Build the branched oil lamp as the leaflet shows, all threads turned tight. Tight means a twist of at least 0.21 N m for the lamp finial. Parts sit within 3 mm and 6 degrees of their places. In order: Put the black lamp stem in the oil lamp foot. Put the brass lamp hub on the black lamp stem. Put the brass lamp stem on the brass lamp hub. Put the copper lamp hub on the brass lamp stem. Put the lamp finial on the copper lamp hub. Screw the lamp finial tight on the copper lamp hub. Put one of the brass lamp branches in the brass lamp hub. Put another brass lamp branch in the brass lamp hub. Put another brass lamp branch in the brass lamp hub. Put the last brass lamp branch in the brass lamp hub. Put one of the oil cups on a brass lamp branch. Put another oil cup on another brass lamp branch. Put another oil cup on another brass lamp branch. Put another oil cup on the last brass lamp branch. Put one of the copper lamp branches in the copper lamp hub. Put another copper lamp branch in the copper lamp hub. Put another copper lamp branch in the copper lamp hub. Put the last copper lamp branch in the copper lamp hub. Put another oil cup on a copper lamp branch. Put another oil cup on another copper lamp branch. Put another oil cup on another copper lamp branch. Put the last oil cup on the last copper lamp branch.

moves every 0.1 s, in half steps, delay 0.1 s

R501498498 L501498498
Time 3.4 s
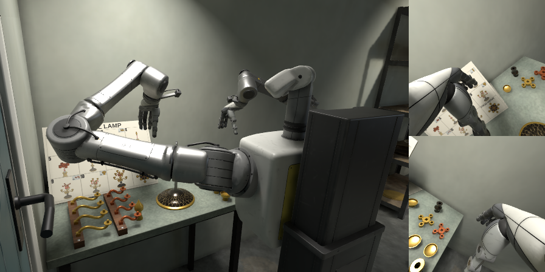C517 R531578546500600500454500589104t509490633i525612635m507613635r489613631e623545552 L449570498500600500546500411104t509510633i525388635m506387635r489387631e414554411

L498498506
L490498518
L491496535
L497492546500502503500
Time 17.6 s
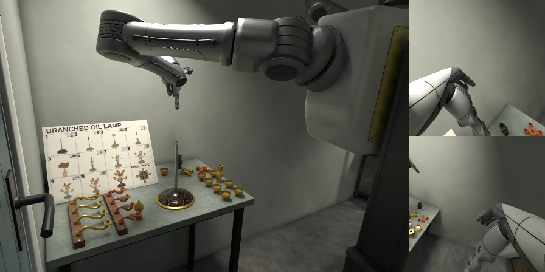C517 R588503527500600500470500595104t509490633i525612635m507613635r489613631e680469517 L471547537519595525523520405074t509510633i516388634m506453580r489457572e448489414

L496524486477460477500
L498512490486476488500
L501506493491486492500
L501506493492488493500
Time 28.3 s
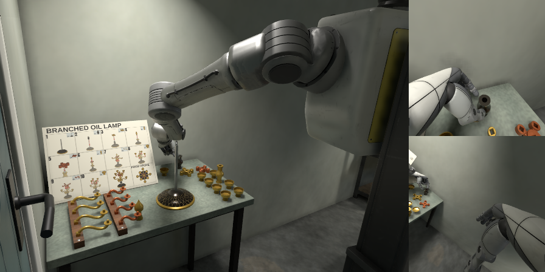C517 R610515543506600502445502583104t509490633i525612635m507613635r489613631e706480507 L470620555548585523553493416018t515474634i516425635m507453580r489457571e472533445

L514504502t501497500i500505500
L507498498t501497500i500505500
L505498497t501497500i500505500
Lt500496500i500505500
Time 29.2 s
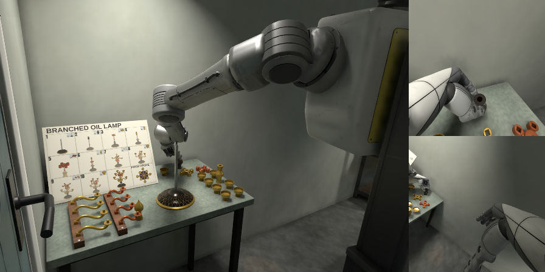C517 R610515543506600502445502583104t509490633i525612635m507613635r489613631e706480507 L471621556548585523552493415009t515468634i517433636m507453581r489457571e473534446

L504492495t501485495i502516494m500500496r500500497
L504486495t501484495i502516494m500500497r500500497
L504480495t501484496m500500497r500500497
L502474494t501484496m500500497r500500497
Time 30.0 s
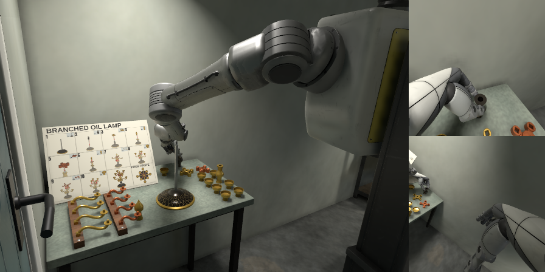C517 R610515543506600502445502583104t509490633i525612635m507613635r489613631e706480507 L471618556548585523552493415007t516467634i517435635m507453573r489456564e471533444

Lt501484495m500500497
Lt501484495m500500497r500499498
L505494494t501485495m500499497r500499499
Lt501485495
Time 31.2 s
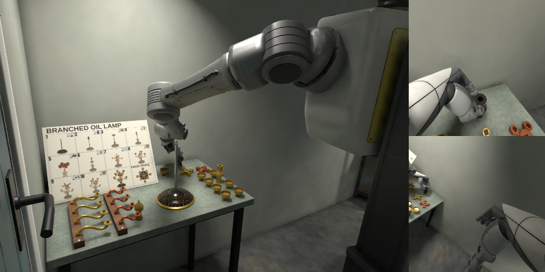C517 R610515543506600502445502583104t509490633i525612635m507613635r489613631e706480507 L472615555549584522551493414008t516467634i518435636m507451568r489453560e469531442

L512398425502542501500t502485495
L512388410504550501500t502485496
L513382400504556501500t502485496
L509382396506560500500
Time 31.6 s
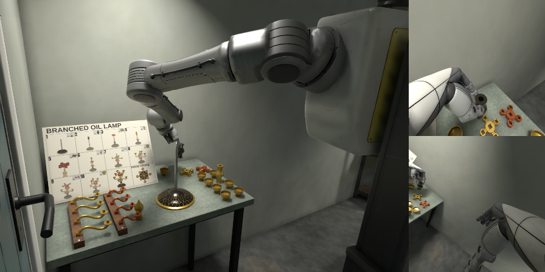C517 R610515543506600502445502583104t509490633i525612635m507613635r489613631e706480507 L474598542552585511528496404007t516467634i518435636m507451567r489453560e457515431

L501384395504562498500
L496388393501562496500
L490392390498564493500e485466466
L482398386497568492500e490464481
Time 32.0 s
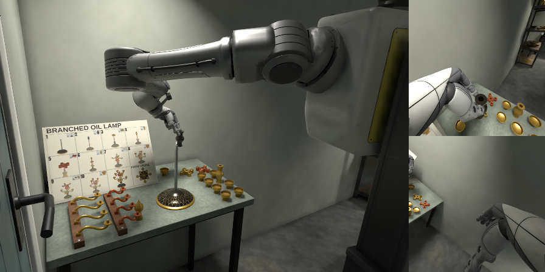C517 R609515543506600502445502583104t509490633i525612635m507613635r489613631e706480507 L474576520552585493488500401007t516467634i518435636m507451567r489453560e449508415

L481408388495570490500
L483426392494568492500
L490450409492558493500
L498478432494544495500
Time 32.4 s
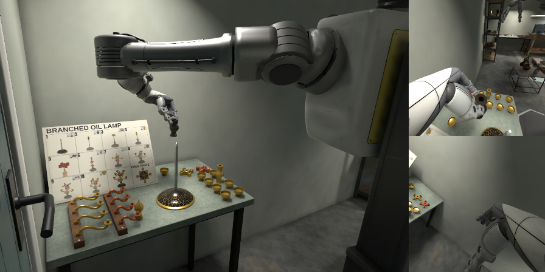C517 R609515543506600502445502583104t509490633i525612635m507613635r489613631e705480507 L470558497546583469445499417007t516467634i518435636m507451567r489453560e447501409

L504496456495530496500
hold
L504498493
hold
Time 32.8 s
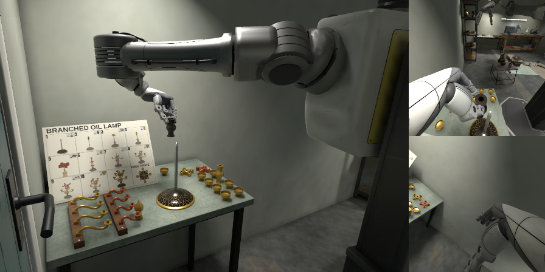C517 R609515543506600502445502583104t509490633i525612635m507613635r489613631e705480507 L469556487540581457428499431007t516467634i518435636m507451567r489453560e447501409

hold
hold
hold
L503498500
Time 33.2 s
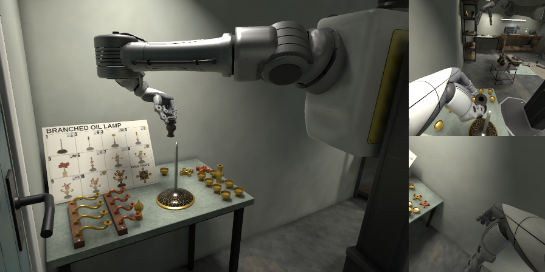C517 R609515543506600502445502583104t509490633i525612635m507613635r489613631e705480507 L469556486540581457428499431007t516467634i518435636m507451567r489453560e448501409

hold
hold
L501496498
hold
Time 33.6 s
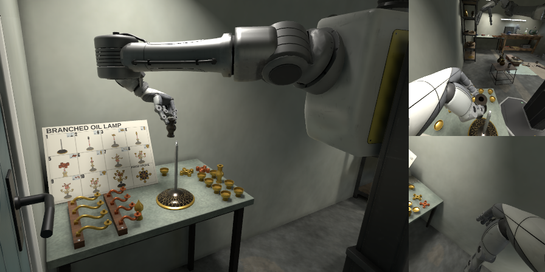C517 R609515543506600502445502583104t509490633i525612635m507613635r489613631e705480507 L469556487540581457428499431007t516467634i518435636m507451567r489453560e448501409

L504496495
L514498483497500497500
L525498471494500492500
L529500467492500491500
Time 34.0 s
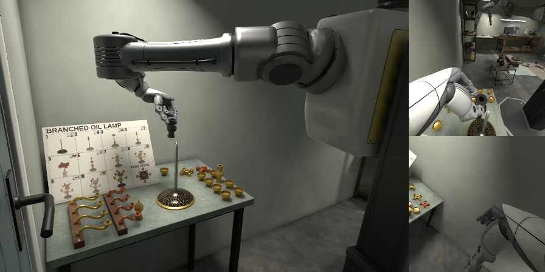C517 R609515543506600502445502583104t509490633i525612635m507613635r489613631e705480507 L471557485541580456428499431007t516467634i518435636m507451567r489453560e447501409

L525500471494500495500
L517504480497500497500
L511504491
L505506497
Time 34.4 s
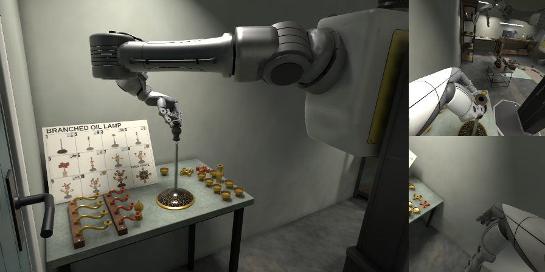C517 R609515543506600502445502583104t509490633i525612635m507613635r489613631e705480507 L475558480544577453428499431007t516467634i518435636m507451567r489453560e447501405

L504508498
L503510497e502504510
L501506498e502502510
hold
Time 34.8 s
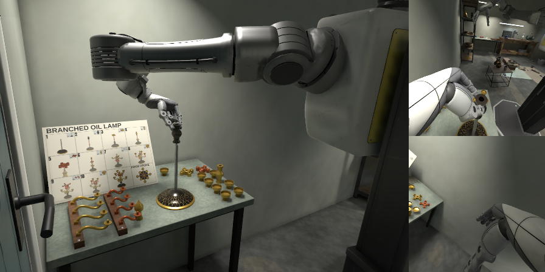C517 R609515543506600502445502583104t509490633i525612635m507613635r489613631e705480507 L475560480544577453428499431007t516467634i518435636m507451567r489453560e447502405

hold
hold
L503504497
L503514497498500499500
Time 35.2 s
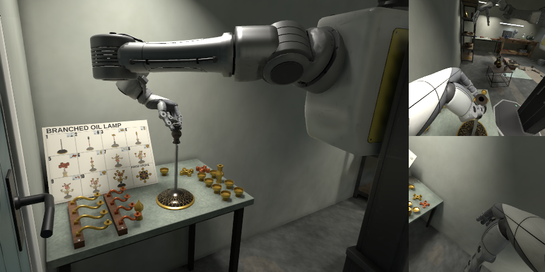C517 R609515543506600502445502583104t509490633i525612635m507613635r489613631e706480507 L475560480544577453428499431007t516467634i518435636m507451567r489453560e447502405

L501528498497500497500
L503542500
L503558500498500499500
L503570500498500499500
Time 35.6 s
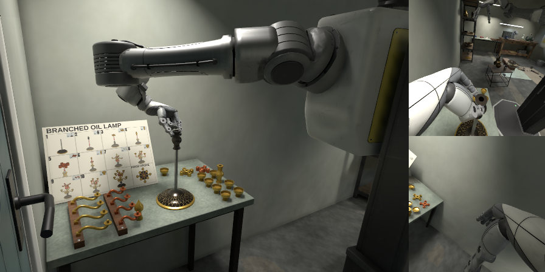C517 R609515543506600502445502583104t509490633i525612635m507613635r489613631e706480507 L475568480545575452428499431007t516467634i518435636m507451567r489453560e447505406

L501580498e513546525
L503588497e515550529
L503594497e518554531
L503596497
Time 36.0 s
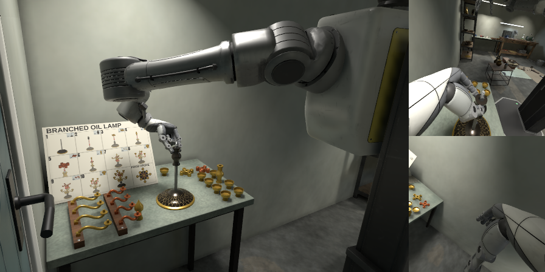C517 R609515543506600502445502583104t509490633i525612635m507613635r489613631e706480507 L475585480546574451428499431007t516467634i518435636m507451567r489453560e450514410

L501594498
L501590498
L504572498t504484495
L504550498
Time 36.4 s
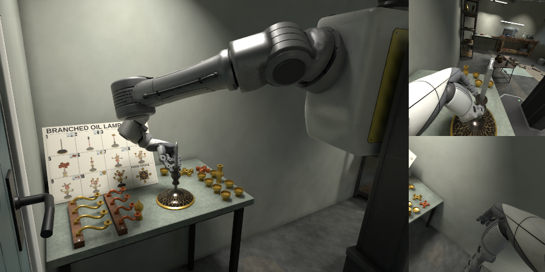C517 R609515543506600502445502583104t509490633i525612635m507613635r489613631e706480507 L475605480546574451428499431007t516467634i518435636m507451567r489453560e454527416

L501530498
L501516498
hold
Lt504485496i502515495
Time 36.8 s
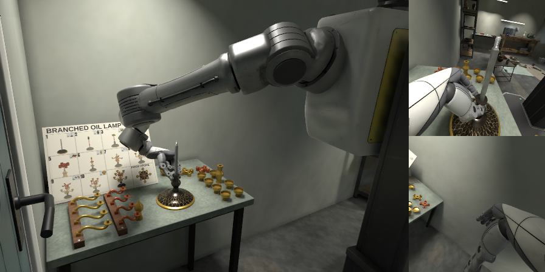C517 R609515543506600502445502583104t509490633i525612635m507613635r489613631e706480507 L475611480546574451428499431007t516466634i518435636m507451567r489453560e457532418

Lt504485496
Lt504485496
L501500498t503489497i501512496
L503498497t501496499i500504499
L503496497t500501500i500499500
hold
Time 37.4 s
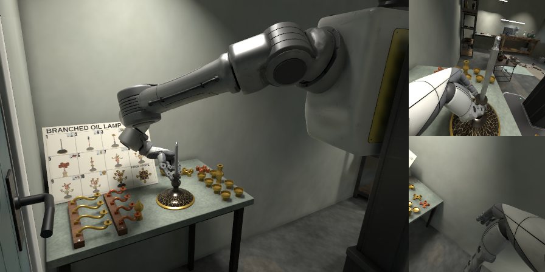C517 R610515543506600502445502583104t509490633i525612635m507613635r489613631e706480507 L475611480545575451428499431008t516467634i517435636m507451567r489453560e457532418

L500494500t500501500i500499500
L496478505
L488456511t500503500i500497500e494474516
L481422518500498500500t499506499i500492499m500501503r500501503
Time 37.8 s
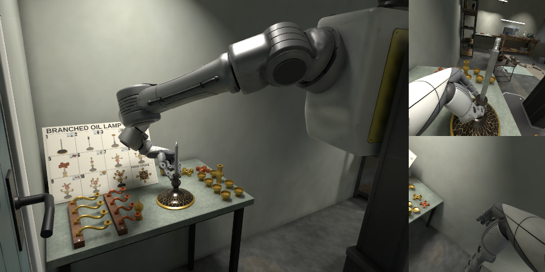C517 R609515543506600502445502583104t509490633i525612635m507613635r489613631e706480507 L475610480545575451428499431011t515469634i517432636m507451567r489453560e457531418

L478394526500490503500t499510500i500489499m500501505r500503506
L476376527501464511500t498511500i499488499m500502508r500503507
L476370527502440523500t498509500i499491500m500501508r500502507
L482386524498428533500t499504500m500500507e461376408
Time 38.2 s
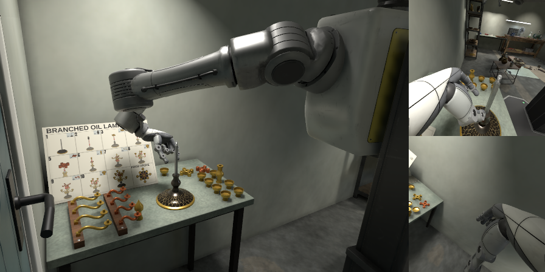C517 R609515543506600502445502583104t509490633i525612635m507613635r489613631e706480507 L470591486547576456435497424025t514478634i517421635m507453572r489456566e451519414

L492410525493428539500r500500503
L500438524488432538500r500500502
L505456525487440533500m500500501
L506472527488444526500m500500501
